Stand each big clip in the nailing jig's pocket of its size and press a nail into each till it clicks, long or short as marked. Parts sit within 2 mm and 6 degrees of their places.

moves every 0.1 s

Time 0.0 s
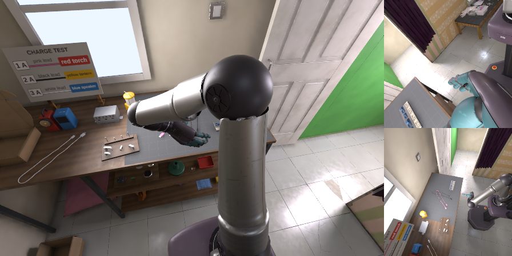C546 R506622369546554571565534432096t515488623i521606624m504606625r487607622l472604602e518535307

R501499499
Rm500498500
Ri498500500m500481499r500489501l500498501
Ri496500500m500456485r500458494l502476507
Ri495500500m502445462r502437467l506446496
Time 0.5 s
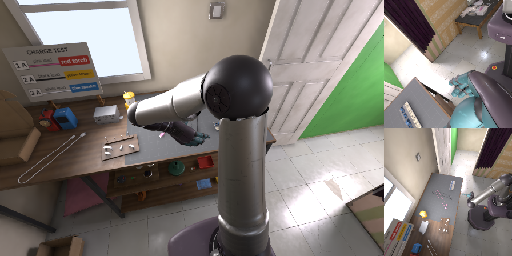C546 R506622369546554571565534432086t515488623i518605624m504572617r487576620l473589608e518535306

Rm502459456r503450448l507439468
Ri498500500m502483469l505462455
Rl501489465
Rm500499494l500500486
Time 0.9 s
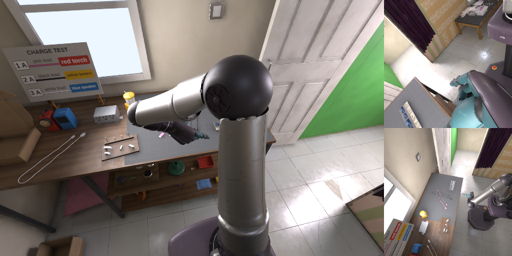C546 R506622369546554571565534432072t515488623i515605624m506544578r490540571l478538564e518535306

Rm500500496r500500495l501500495
Rl501501497 B504501500
Rr500501497l500501497 B515502500
Rl500501499 B530505500
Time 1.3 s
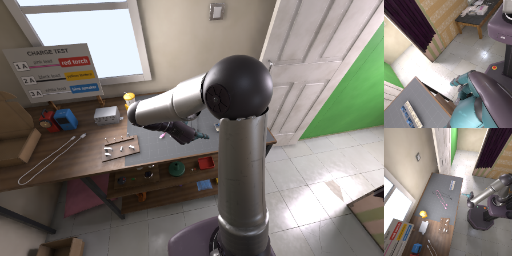C546 R506621369546553571565534433072t515488623i515606624m506544575r490540566l479539560e518535307

B544507501
B555509501
R500501502 B560510501
B561510500
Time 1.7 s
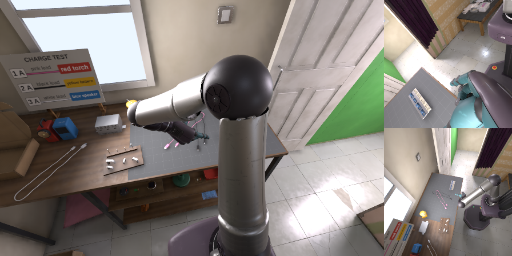C546 R506622369546554571566534432072t515488623i515606624m506544575r490540566l479539560e518535307

B558509500
B550508500
B539506501
B525504501
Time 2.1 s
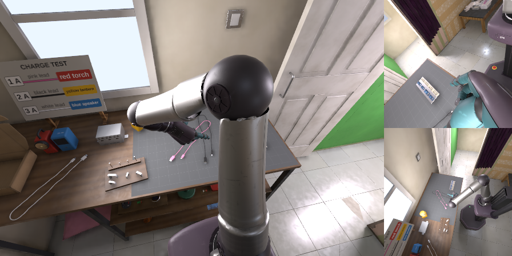C546 R507622368546554571565534432072t515488623i515606624m506544575r490540566l479539560e519535304

hold
hold
hold
hold
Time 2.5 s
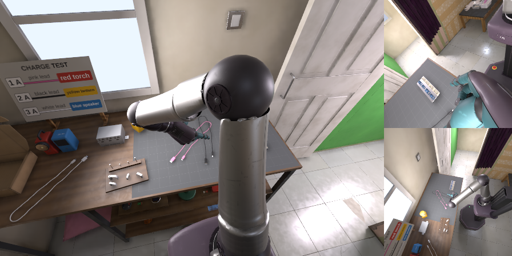C546 R506621369546554571565534432072t515488623i515606624m506544575r490540566l479539560e518535307

hold
hold
hold
hold
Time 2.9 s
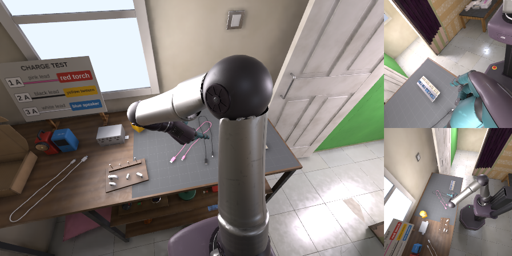C546 R506622369546554571565534432072t515488623i515606624m506544575r490540566l479539560e518535307

hold
R500501499500500501500
R497504498501501503500
R493508496501502506500
R488513494502503510500
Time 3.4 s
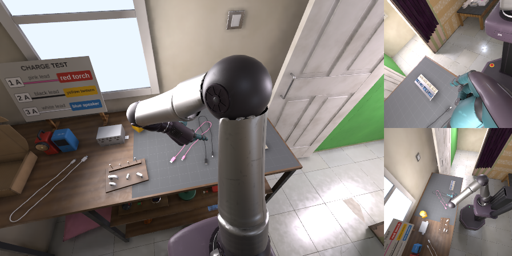C546 R505624368544555571563537432072t515488623i515606624m506544575r490540566l479539560e517535307

R483517492503505514500e496500498
R477522489504507517500e494499496
R471525486504509521500e493499496
R464527483504512524500e494500496
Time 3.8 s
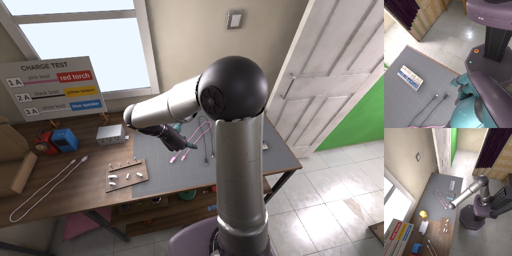C546 R496632365539560570548552429072t515488623i515606624m506544575r490540566l479539560e516535306

R458529480504515528500e494500496
R451529478504518530500e493500495
R445528475504522533500e493499495
R438525473503526535500e492499494
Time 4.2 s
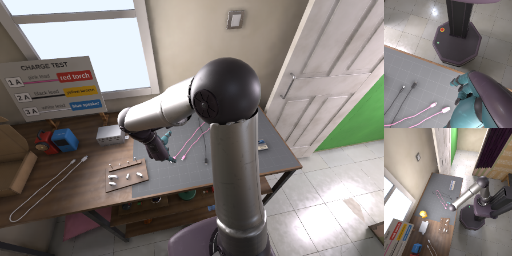C546 R478642357532568566510566426072t515488623i515606624m506544575r490540566l479539560e513535305

R432521472502531538500e492499494
R426516472501535540500e492499493
R422509473499539541500e492499492
R419502475496542542500e491499492
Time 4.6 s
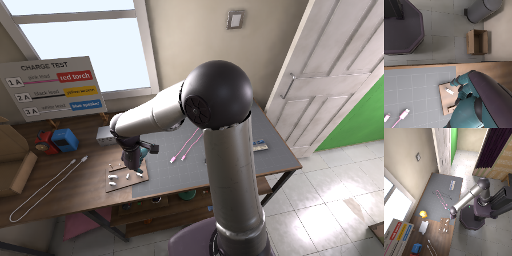C546 R456648349524578557458562433072t515488623i515606624m506544575r490540567l479539560e510535303

R418493480494546543500e491499491
R419485486492549543500e491499491
R423477492489552544500e491499491
R429471499487554544500e491500490
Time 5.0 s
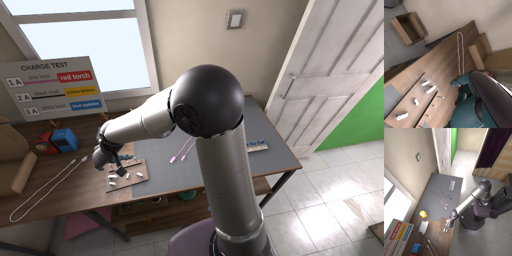C546 R424644343507593537404516477072t515488623i515606624m506544575r490540567l479539560e506535299

R438465508485556545500
R447461516483557545500
R457459523482557545500
R467461529482557545500
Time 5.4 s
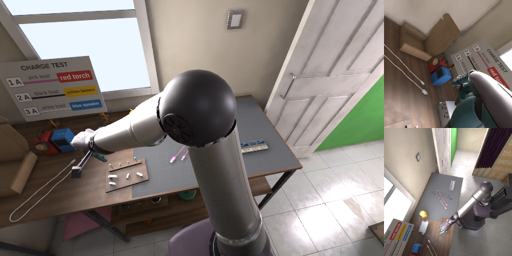C546 R404631348477594523416469544072t515488623i515606624m506544575r490540567l479539560e503535296

R478465534482557544500
R491470536483557543500
R504477534484557541500e479508498
R515485530486556538500e477509498
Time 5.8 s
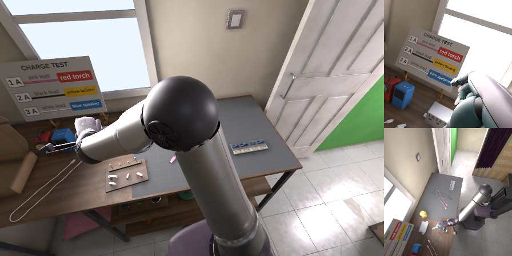C546 R400621360449581531483456588072t515488623i515606624m506544575r490540567l479539560e498537296

R522495524487555535500e474512500
R524507518487554532500
R523520510487553528500
R519531501487550523500
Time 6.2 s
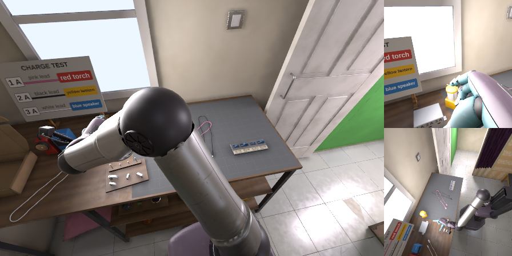C546 R407623367448567553553477581072t515488623i515606624m506544575r490540566l479539560e489541297

R517539492486548518500e462531516
R516544483486545514500e464534518
R517546476486542510500e468534518
R517545470486539507500
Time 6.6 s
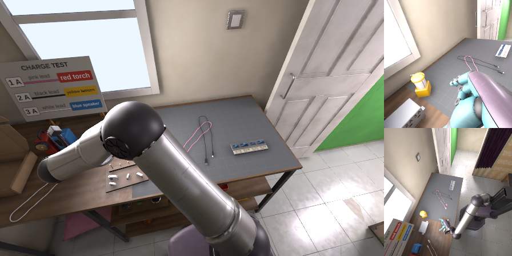C546 R412636363465569564587497550072t515488623i515606624m506544575r490540566l479539560e477552302

R516541466487535504500
R515537465488532501500
R514532465489528499500
R511526467489524498500
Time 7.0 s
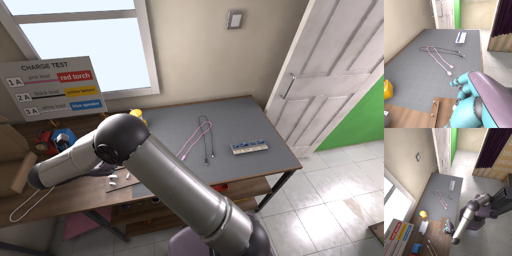C546 R419651350491578562599504509072t515488623i515606624m506544575r490540566l479539560e469562305

R509520470491520497500e487523509
R508515475492516497500
R507511480494512497500
R505507486496508498500
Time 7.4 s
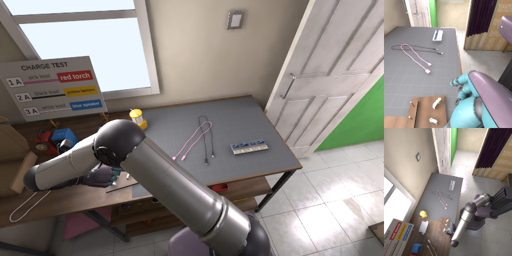C546 R422657342505583555600501490072t515488623i515606624m506544575r490540566l479539560e466568308

R503504491498505499500
hold
hold
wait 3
R502498499
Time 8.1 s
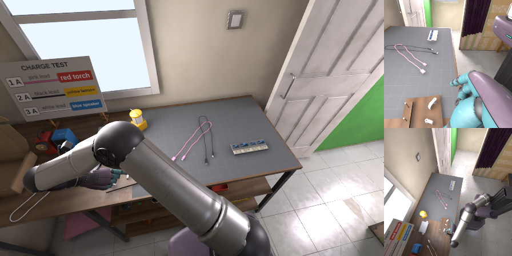C546 R422658340507584554599500487072t515488623i515606624m506544575r490540566l479539560e465570308

R503498499
hold
hold
R501499499
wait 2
R501504499t500509502i500491502
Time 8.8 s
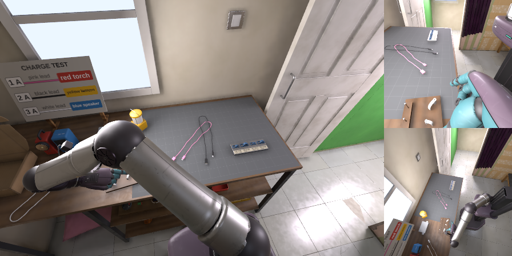C546 R422657340507584554599500487072t515488623i515606624m506544575r490540566l479539560e465569308

R501509499t500512501i500489501
R501513500t500512501i500487501
R501513500t500511500i500488500
R501513500500500500500t500511500i500487500
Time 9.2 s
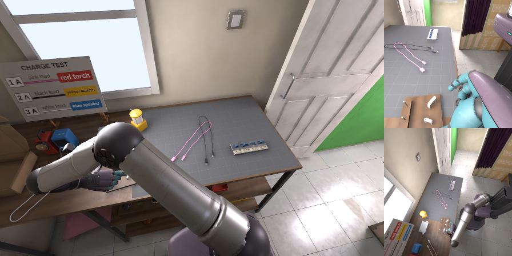C546 R422660340507584554599500487052t515501625i515592625m506544575r490540566l479539560e464571308

R501514500t500511500i500488500
R501514500t500511500i500488500
R501513500t500510500i500488500
R501513500t500509500i500488500
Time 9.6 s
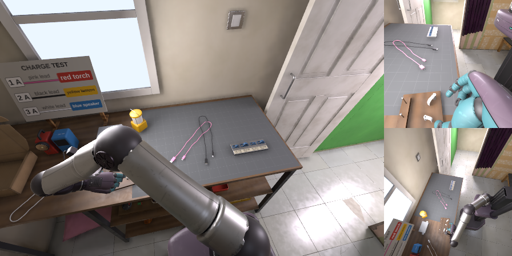C546 R422665341507584554599500487031t515514625i515576626m506544575r490540567l479539560e462574309

R501513501t500509500i500489500
R501514502t500510500i500495500
R501514502500501500500t500501499i500498499
R501513502t500509498i501489497m500500498r500500498l500500499
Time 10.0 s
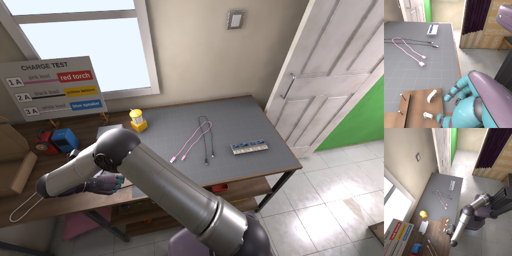C546 R422671341507584554599500487014t515525625i516565625m506544574r490540566l479539560e461578310

R501512503t500505500i500498500m500500499r500500499
R502513504t500503501i499501501m500500501
R502513505t500501500i499501500m500500501
R502512506t500501500i500502500r500500501
